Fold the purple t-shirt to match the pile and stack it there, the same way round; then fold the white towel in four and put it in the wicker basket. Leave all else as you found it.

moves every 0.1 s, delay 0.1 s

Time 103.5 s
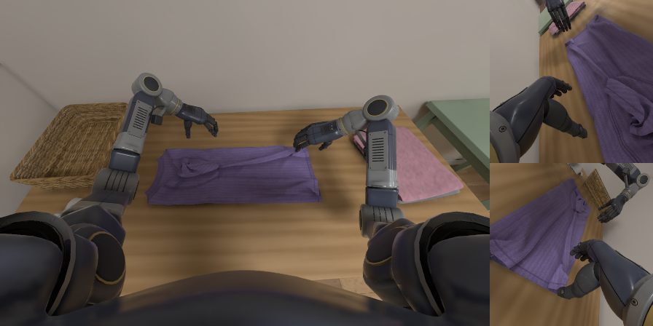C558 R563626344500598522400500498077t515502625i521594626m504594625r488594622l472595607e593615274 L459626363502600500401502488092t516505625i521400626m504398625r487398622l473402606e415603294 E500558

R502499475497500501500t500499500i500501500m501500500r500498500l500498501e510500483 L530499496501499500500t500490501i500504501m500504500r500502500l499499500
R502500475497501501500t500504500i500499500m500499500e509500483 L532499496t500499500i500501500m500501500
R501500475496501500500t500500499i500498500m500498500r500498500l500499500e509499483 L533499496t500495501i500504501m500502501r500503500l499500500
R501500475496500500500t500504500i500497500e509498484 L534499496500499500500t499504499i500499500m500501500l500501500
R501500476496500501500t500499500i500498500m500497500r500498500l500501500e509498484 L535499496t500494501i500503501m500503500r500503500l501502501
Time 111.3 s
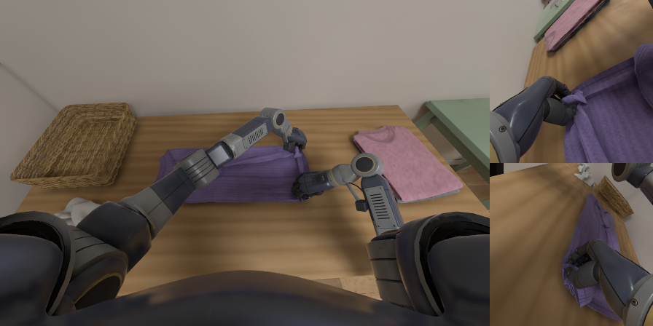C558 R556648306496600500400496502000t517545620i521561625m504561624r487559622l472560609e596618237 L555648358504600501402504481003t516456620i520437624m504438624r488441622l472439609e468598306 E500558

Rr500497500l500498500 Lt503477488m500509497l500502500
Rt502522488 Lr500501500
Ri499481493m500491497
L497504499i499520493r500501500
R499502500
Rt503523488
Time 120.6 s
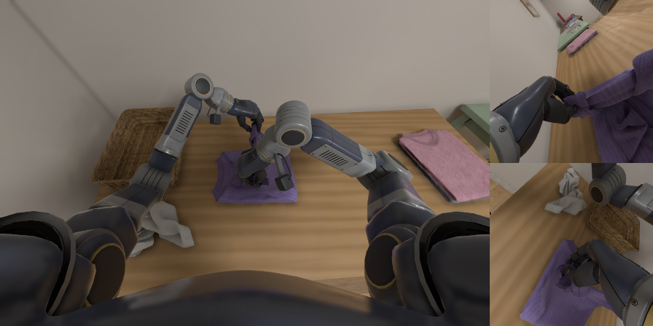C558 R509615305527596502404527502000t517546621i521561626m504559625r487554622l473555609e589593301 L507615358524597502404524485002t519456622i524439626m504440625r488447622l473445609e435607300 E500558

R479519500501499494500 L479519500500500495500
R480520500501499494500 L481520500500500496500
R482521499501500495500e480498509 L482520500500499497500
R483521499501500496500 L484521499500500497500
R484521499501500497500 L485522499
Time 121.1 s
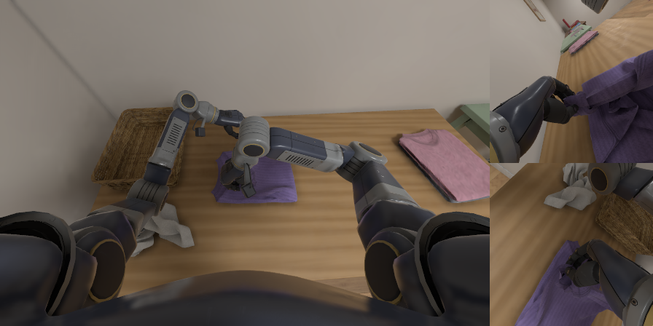C558 R499626306539592503408539502000t517545621i521561626m504558625r487554622l473555609e577592307 L497626359531595502406531484002t519456622i524439626m504440625r488447622l473445609e432614291 E500558

R486522499500500497500 L486522500
R487522500500500498500 L487521500501500499500
R488521499501500498500 L489521499
R490520499501500498500 L491520499
R491519499500500498500 L492519499
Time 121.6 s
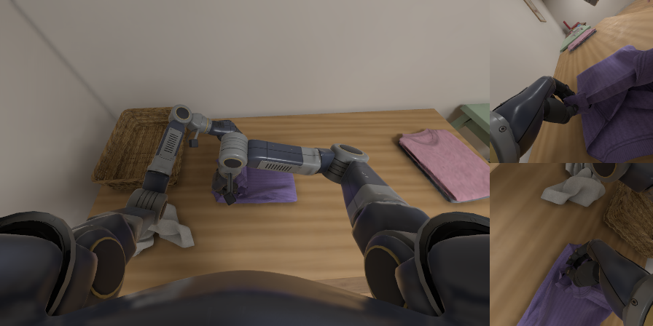C558 R491638306544590503410544502000t517545621i521561626m504558625r487554622l473555609e568595308 L490638359533594502407533485001t519456622i524439626m504440625r488447622l473445609e431618286 E500558

R493518499500500498500 L493518500500499499500
R494516499 L494516499
R495514499501500499500 L495513499
R497508499 L498507499
hold
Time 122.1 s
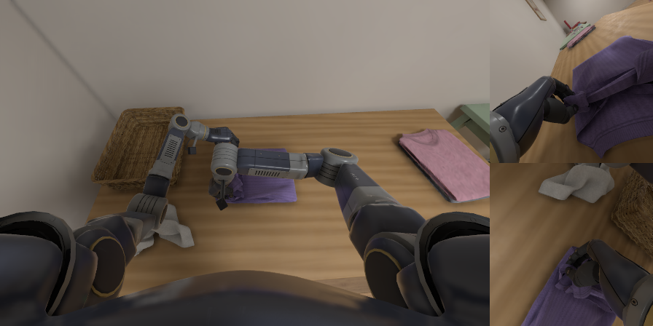C558 R488647306547588503412547502000t517545621i521561626m504558625r487554622l473555609e564598308 L487647359534594503407534484001t519456622i524439626m504440625r488447622l473445609e431619283 E500558

R501499499500500500500
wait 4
L501499499
R501499499
hold
hold
hold
R499500499t501519491i499483494m501493497 L499500499t501475487i496521492m500510496
R497500499t501515493i499485495m501494498 L498500499t499489495i496513496m500506498r500497500l500496500e496497501
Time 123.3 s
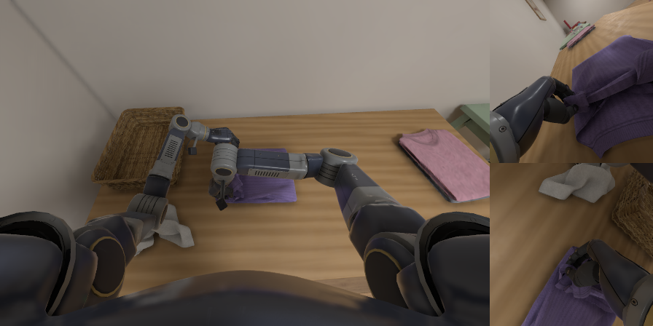C558 R488647306547588503412547502000t517545621i521561626m504558625r487554622l473555609e563598307 L487647359534594503407534484002t519456622i524439626m504440625r488447622l473445609e431620283 E500558

R497500499t500510496i499488496m501496498r500501500l500502500 L497499498t497505501i497504498m500501499r500494499l500494500
R497499500t499497500i500496498m500500499r500505500l500506500 L496499498t497511502i498500499m500498500r500492499l500492500
R497499500t498487502i500502499m500505500r500509500l499509500 L497499498t497513502i499497499m500495500r500492500l500493500
R497499499i500502500m500504501r500507500l500507500 L497499499t498510501m500496500r500496500
R497500499t498485502i500508501m500507501r500508500l500508500 L497500499t499508500i500494500m500495500r500495500l500494500
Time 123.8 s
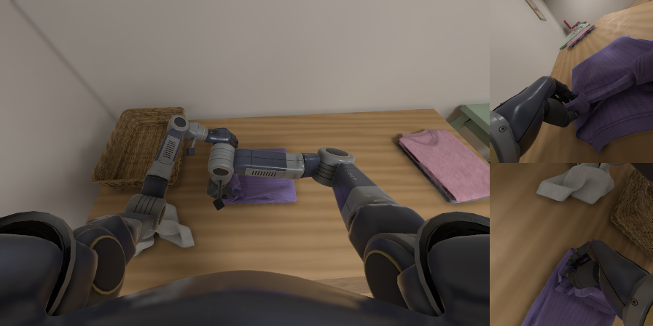C558 R486647306547588503412547502009t516537623i521560625m504561625r487561621l472563609e562598308 L485647359534594503407534484017t515469625i521438625m504437625r488437621l473436609e430620282 E500558

R497500499t499493501i500505500m500504500r500505500l500505500 L497500498t500503500i500497500m500497500l500496500
R497500499t500493500i500507500m500506500r500506500l500506500 L497499498t501504500i500495500m500495500r500494500l500494500
R497499499t501498500i500503500m500503500r500503500l500503500 L497499498
R497499499t501494500i500506500m500506500r500506500l500506500 L498499499t500505500i500494500m500494500r500494500l500494500
R497500499500500501500t500496500e498497502 L497500499m500496500l500496500
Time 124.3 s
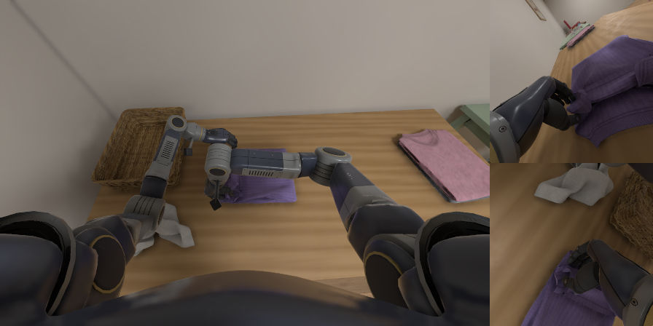C558 R484647306547588503412547502029t515525624i521569625m504569625r487569621l472571609e560598308 L483647358534594503407534484030t515476625i521431625m504431625r488430621l473428609e430620282 E500558

R494501499500500505500 L493501498500500504500
R490502499500500508500t500497500i500503500m500503500r500503500l500503500 L490501498499500507500t500503500i500497500m500497500r500497500l500497500
R488502498499500510500 L488501498499501509500m500498500l500498500
R487501498499500511500t500496500i500503500m500503500r500504500l500504500 L486501498499501509500t500503500i500497500m500497500r500497500l500497500
R487500498500500511500 L486500498500500509500t500503500
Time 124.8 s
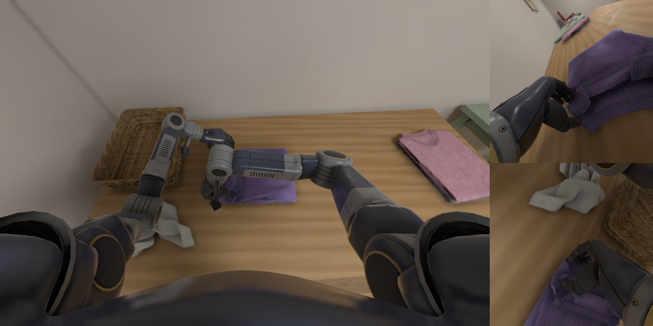C558 R478649306536593502407536502040t515520624i521575625m504575625r487575622l472577609e561599307 L478649358524597502404524485040t515481625i521426625m504425625r487425621l472423609e428619282 E500558

R487499498500500511500t500496500i500504500m500504500r500503500l500503500 L487499498500500509500t500504500i500497500m500497500r500497500l500497500
R486498498499500511500r500502500l500502500 L486498498499500509500i500497500m500497500r500497500l500497500
R487498498499500510500t500496500i500503500m500503500r500503500l500503500 L486498498499500510500t500503500i500497500m500497500r500497500l500497500
R488496498499500510500i500503500m500503500r500503500l501503500 L487496498499500510500t500503500i500497500m500497500r500497500l500497500
R489493498500500510500t500496500i500503500m500503500r500504500l501504500 L489493498499500508500t500503500i500497500m500497500r500497500l500497500
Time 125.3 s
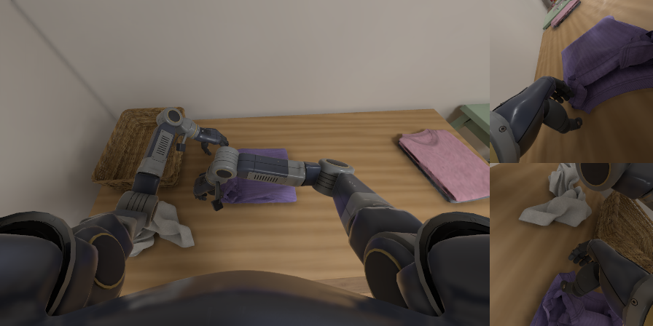C558 R470648305517599501401517501050t515514624i521579625m504579625r487580622l472582609e563604303 L469648357506600500401506484049t515485625i521421625m504421625r487421621l472418610e425617284 E500558

R491487499500500507500t500497500i500503500m500503500 L491486498500500505500t500504500i500496500m500497500r500496500l500497500
R493481499t500496500i500503500m500503500r500503500l500503500 L494480499m500497500l500497500
R497474498i500503500m500503500r501503500l500503500e495487512 L498474499t501504500i500497500m500496500r500496500l500497500
R502470498t500497500i500503500m500503500r501503500 L502470499i500497500r500497500l500497500
R507467500t500497500i500503500m500503500r500503500l500502500 L507467499t500504500i500496500m500496500r500497500l501498500
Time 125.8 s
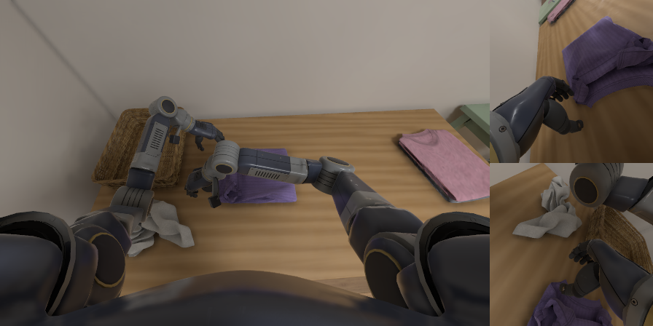C558 R466638305508600501400508502060t515509624i521584625m504584625r488585622l473588609e563603304 L465638357501600500401501484060t515491625i521416625m504416625r487415621l472413609e423614286 E500558

R510469500 L510468500r500498500l500498500
R508480499 L507480499l500499500
R503493499i500501500r500501500 L503493499
hold
hold
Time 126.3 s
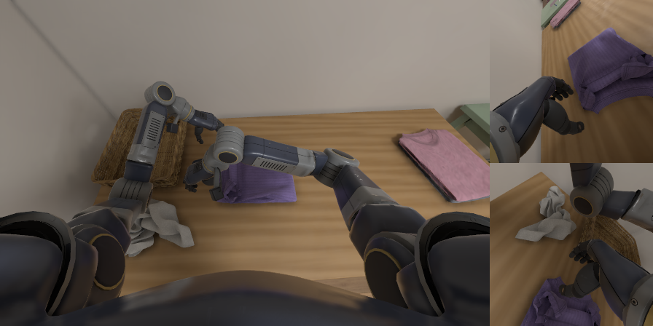C558 R469628305508600501400508502065t515507624i521587625m504587625r487587622l472589609e564598307 L468628357500600500401500484066t515494625i521413625m504413625r487413621l472411609e422610291 E500558

hold
hold
R512500502500500503500t500498500i500502500m500503500r500502500l500502499 L511500497500500502500t500502500i500498500m500498500r500497500l500498499
R524501505500500506500t500496500i500503500m500504500r500503500l500503499 L521500494500500504500t500504500i500496500m500496500r500495500l500496499e504497505
R531502507499500508500t500495500i500505500m500505500r500505500l500505498 L527501493500500505500t500504500i500496500m500496500r500495500l500496498
R533503508499500510500i500503500m500503500r500503500e539516471 L529502492500500506500t500504500i500496500m500496500l500497499
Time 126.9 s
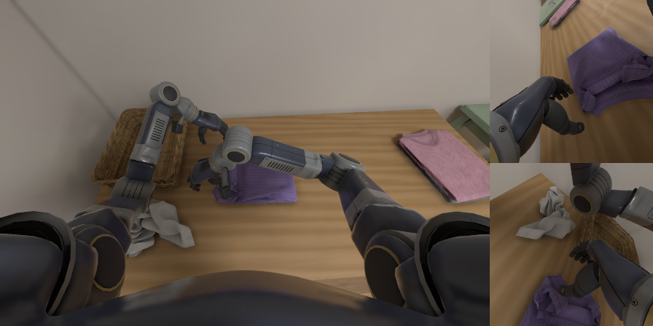C558 R474628306504600501400504502069t515505624i521589625m504589625r487589622l473589609e571601304 L472628356498600500401498484070t515495625i521411625m504411625r487410621l472409608e424610292 E500558

R533505508499500511500t500495500i500505500m500505500r500505500l500506498 L529505492499500507500t500505500i500495500m500495500r500496500l500496499
R530506507500500511500i500503500m500503500r500503500l499505498 L526506492499500507500r500496500
R524508506500500510500t500494500i500506500m500506500r500506500l499506497 L521508493500500506500t500505500i500495500m500495500r500494500l500496498
R518511505499500509500 L516511493500500505500r500496500
R513516504499500505500l500502499 L512515494500500503500
